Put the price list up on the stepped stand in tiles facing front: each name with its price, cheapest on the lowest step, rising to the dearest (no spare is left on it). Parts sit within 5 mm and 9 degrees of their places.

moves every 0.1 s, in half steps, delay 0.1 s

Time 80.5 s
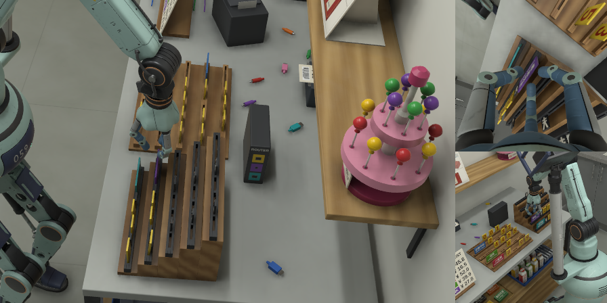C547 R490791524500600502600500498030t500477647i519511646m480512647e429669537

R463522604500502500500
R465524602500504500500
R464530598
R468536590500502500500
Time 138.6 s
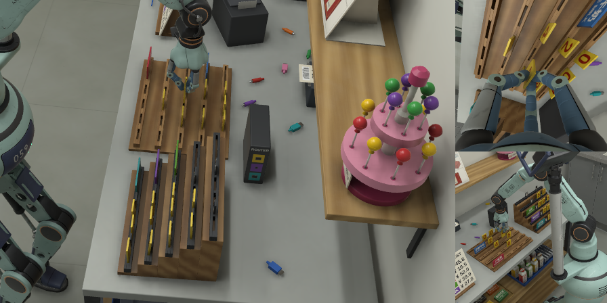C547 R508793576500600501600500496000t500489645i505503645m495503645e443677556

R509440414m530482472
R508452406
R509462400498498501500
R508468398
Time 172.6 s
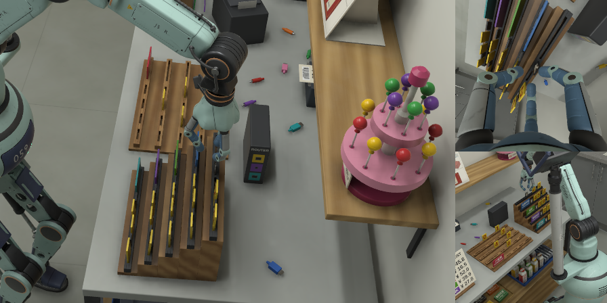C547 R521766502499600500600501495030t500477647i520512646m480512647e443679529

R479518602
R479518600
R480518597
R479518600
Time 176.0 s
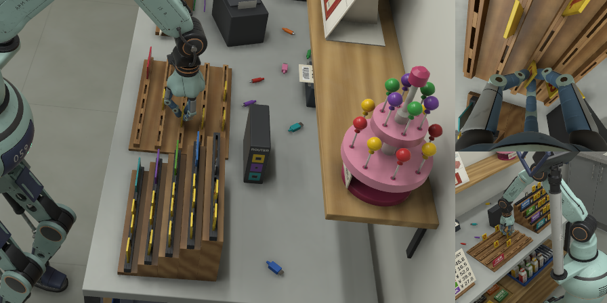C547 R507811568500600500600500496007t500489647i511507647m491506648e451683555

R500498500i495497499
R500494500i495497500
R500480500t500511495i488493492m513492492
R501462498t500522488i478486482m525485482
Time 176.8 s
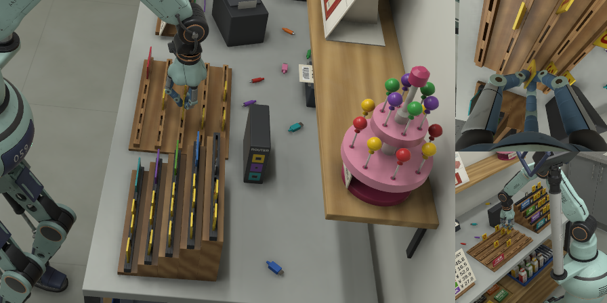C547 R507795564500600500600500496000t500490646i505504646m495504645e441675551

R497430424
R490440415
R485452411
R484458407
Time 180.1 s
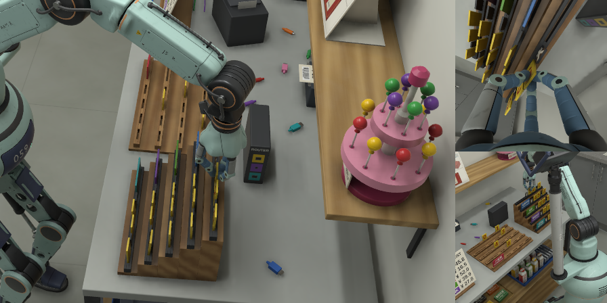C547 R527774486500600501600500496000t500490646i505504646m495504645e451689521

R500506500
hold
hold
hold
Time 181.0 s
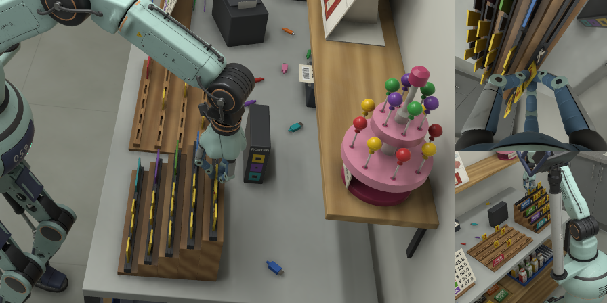C547 R527775486500600501600500496000t500490646i505504646m495504645e451690520

Rt500497500i502501500m498501500
Rt500496500i503502500m496502500
R500494500t500488500i512507500m489506501
R500478500t500487500i512506500m489506501
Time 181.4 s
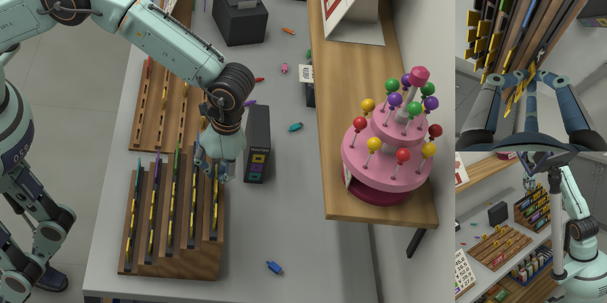C547 R527774486500600501600501496007t500486646i508506646m492506645e451689521

R497462505t500493500
R489454528m495502500
R482454553i503501500m497501500
R474478576
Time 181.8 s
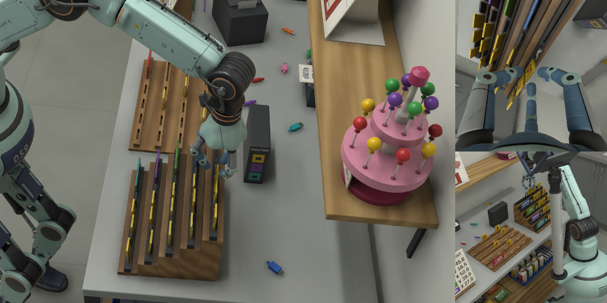C547 R525766490500600501600500497028t500476646i519511646m482511646e447684524

R468506592
R468522599
R470526598
R468528599
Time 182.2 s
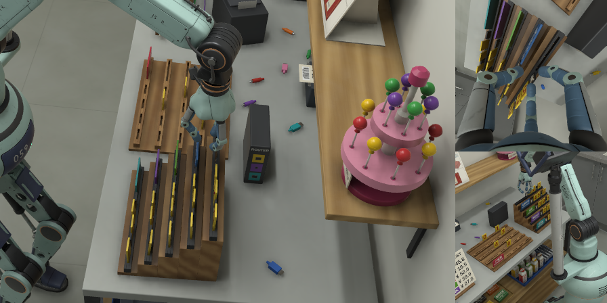C547 R519768510500600500600500497030t500477646i520512646m480512646e440676533

R466526599
R468526597
R468526597
R468526597
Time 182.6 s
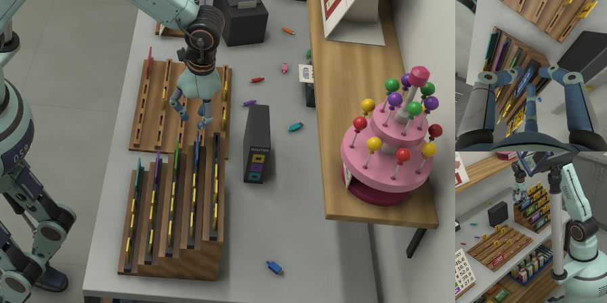C547 R512774531500600500600500497030t500477646i520512646m480512646e435671541

R468524597
R468526597
R468526599
R469526596
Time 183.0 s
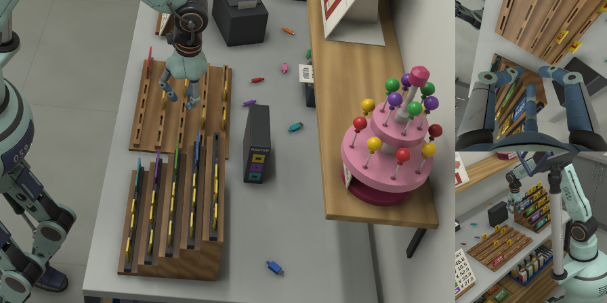C547 R504779552500600500600500497030t500477646i520512646m480512646e432669548

R468526599
R468526597
R466526597
R468526597
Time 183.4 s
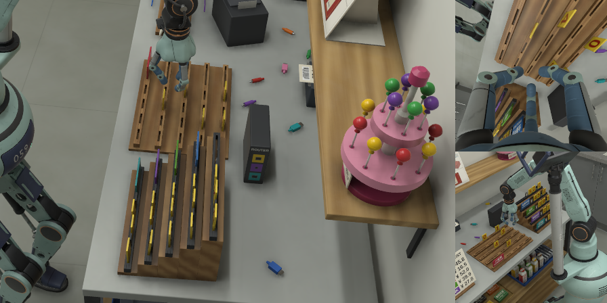C547 R497785573500600500600500497030t500477646i520512646m480512646e432669555

R468528597
R468528599
R466526599
R466526597
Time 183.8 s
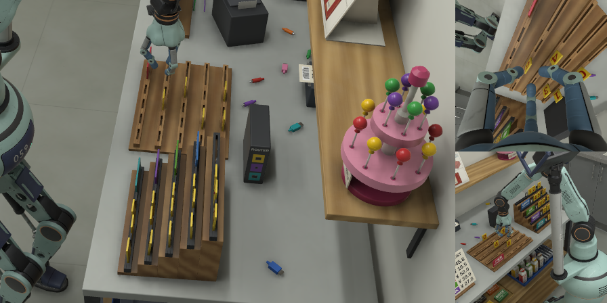C547 R490791595500600500600500497030t500477646i520512646m480512646e434672564

R469526594
R470532590
R471540581
R482540553
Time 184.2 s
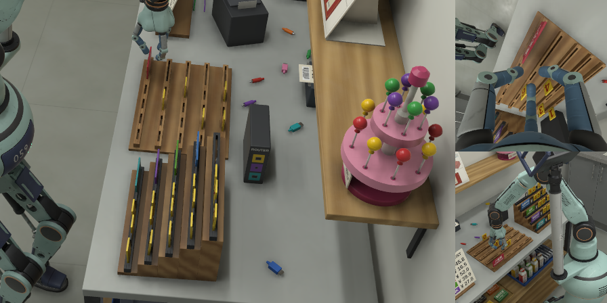C547 R483797615500600500600500497030t500477646i520512646m480512646e436676575

R494532523
R499520504502502499500
R498512501
hold
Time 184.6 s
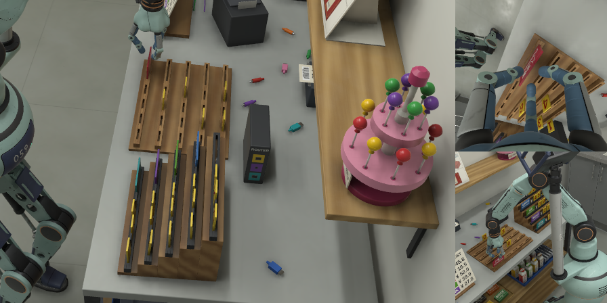C547 R482803620500600500600500496030t500477646i520512646m480512646e438679578

R500502500
hold
hold
hold
R499510498t500504500i497498500m503498500
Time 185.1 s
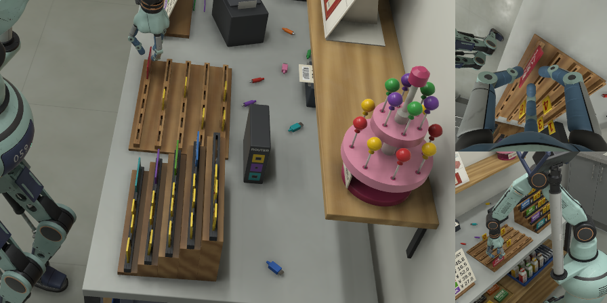C547 R482804620500600501600500496030t500477646i520512646m480512646e438679578

R501520498
R501526498498500499500t500504500i497498500m503498500
R500528500t500504500i496498500m504498500
R500522500500500500500t500504500m504498500
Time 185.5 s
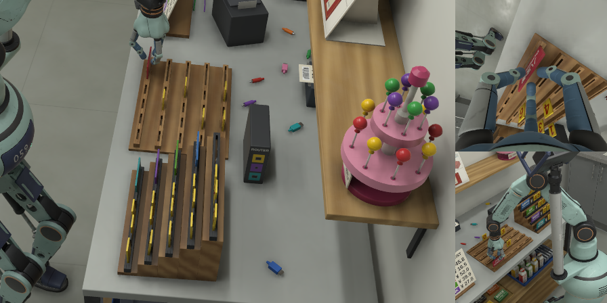C547 R482809619500600500600500496022t500481646i517510646m483510646e441681580

R500512500t500504500i496498500m504498500
R500506500t500504500i496498500m504498500
Rt500504500i496498500m504498500
Rt500504500i496498500m504498500
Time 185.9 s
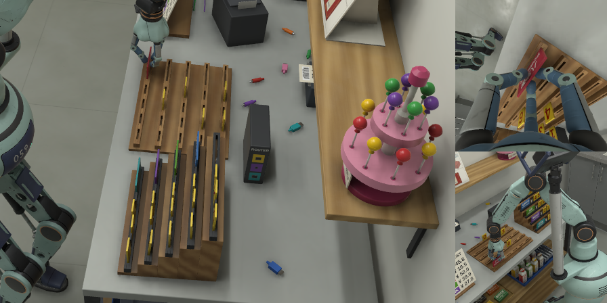C547 R482811619500600500600500496012t500486646i512507646m488507646e441682580

Rt500504500i496498500m504497500
Rt500504500i496498500m504497500
Rt500499500i496497500m504497500
Ri501500500m505497500
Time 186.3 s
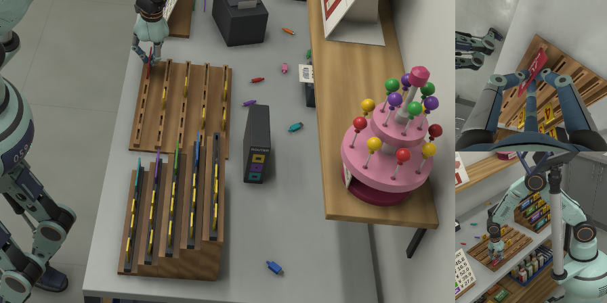C547 R482811619500600500600500496006t500488647i509506647m491506647e441682580

R500498500m506496499
R500494500t500513494i487492492m513492491
R500476500t500523487i475485481m523486480
R503458495t500530480i467481470m530482469
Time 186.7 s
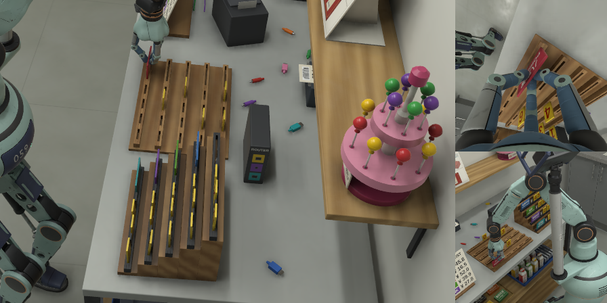C547 R482809619500600500600500496000t500489646i507504645m495504646e440681579

R513440473t500528482i469482472m529481471
R527430450t500527482m529482471
R545438431
R560452418
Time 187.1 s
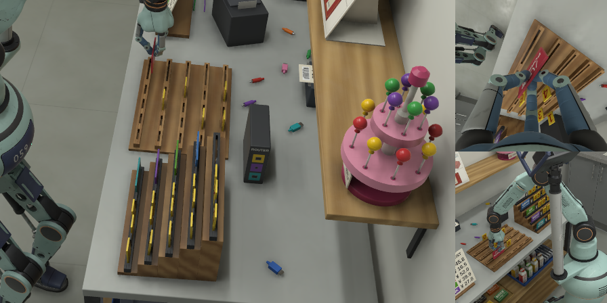C547 R487795610500600500600500496000t500491646i506504645m496504646e436675571

R568462418
R573466421
R575466422498498501500
R573466421
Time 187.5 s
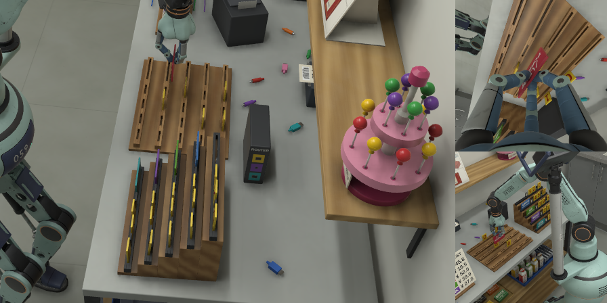C547 R503787592500600500600500496000t500491646i506504645m496504646e439675562

R568466420
R565464415
R555464409
R544464406
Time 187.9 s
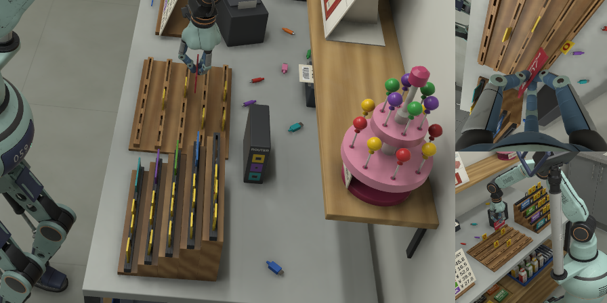C547 R517779574499600500600501497000t500491646i506504645m496504646e443677555

R534464401
R524464395
R515464394
R507466394
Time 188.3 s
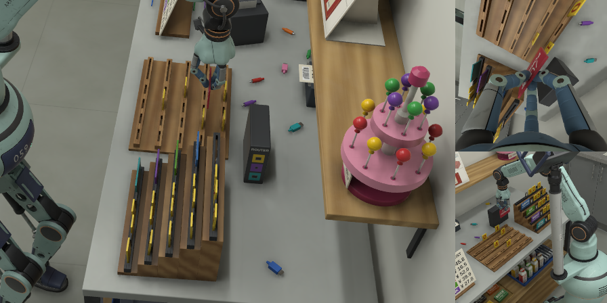C547 R522772552500600501600500497000t500491646i506504645m496504646e443676547

R504464391498500501500
R502464393
R507466394
R512470397
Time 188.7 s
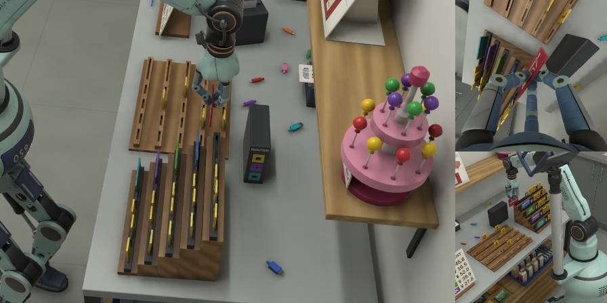C547 R523764528499600500600501497000t500491646i506504645m496504646e442676539

R519492407
R521516421
R514528454
R506528486
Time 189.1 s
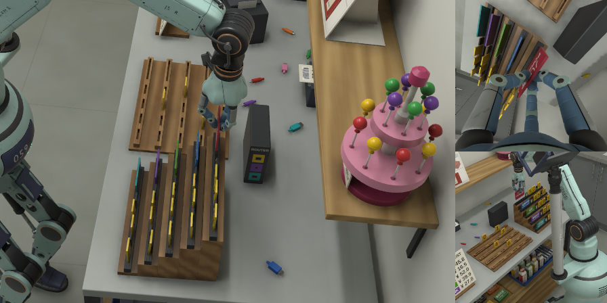C547 R527765512499600501600501497000t500491646i506504645m496504646e446681533

R500522500
R501512502
R500504500
R500504500
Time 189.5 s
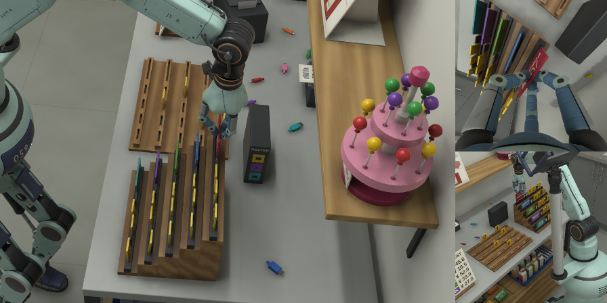C547 R527769512499600500600501497000t500491646i506504645m496504646e447682532

hold
hold
hold
R498504501
R498508499502500501500
